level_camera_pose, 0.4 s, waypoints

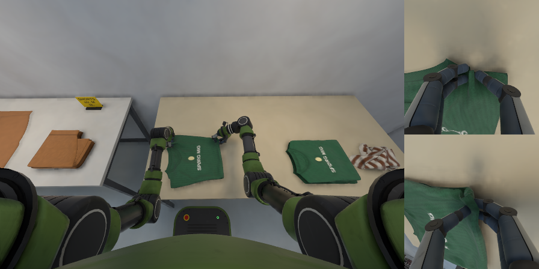R 99 829 473, -34 94 0, 94 34 2, 0, tips 0 -8 142, 12 9 145, -12 9 145. L -209 844 468, 0 100 1, 17 -1 98, 11, tips 0 15 145, 12 -14 146, -12 -13 145. Base. Head 0 57. Camera 1661, 0 84 54, 100 0 0
R525707368466594500594534502000t500500500i500500500m500500500 L448711367500600501517499598011t500500500i500500500m500500500 B500500500 E500500

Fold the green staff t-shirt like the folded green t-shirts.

Rt500522487i500482491m500482491 L448712367500600500517500598000t500472486i500523490m500521491 E499500
